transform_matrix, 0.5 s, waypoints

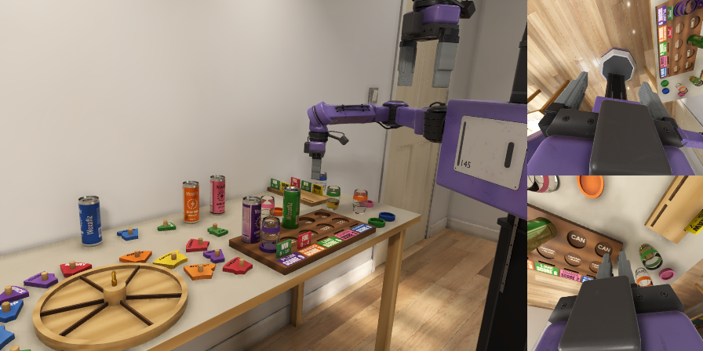R 374 -464 148, 0 1 -100, -45 -89 -1, 15. L 411 102 476, 0 0 -100, 0 -100 0, 94. Base. Camera 872 734 466, -24 -94 -25, -97 24 4
right matrix: 0.895 -0.446 0.004 0.374 -0.446 -0.895 0.009 -0.464 0.000 -0.010 -1.000 0.148; gripper: 0.015
left matrix: 1.000 0.001 0.000 0.411 0.001 -1.000 -0.001 0.102 0.000 0.001 -1.000 0.476; gripper: 0.094
base: 0.000 0.000 0.000

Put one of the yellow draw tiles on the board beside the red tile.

right matrix: 0.480 -0.877 0.002 0.288 -0.877 -0.480 -0.003 -0.642 0.004 0.000 -1.000 0.114
left matrix: 1.000 0.002 0.001 0.411 0.002 -1.000 0.000 0.102 0.001 0.000 -1.000 0.476
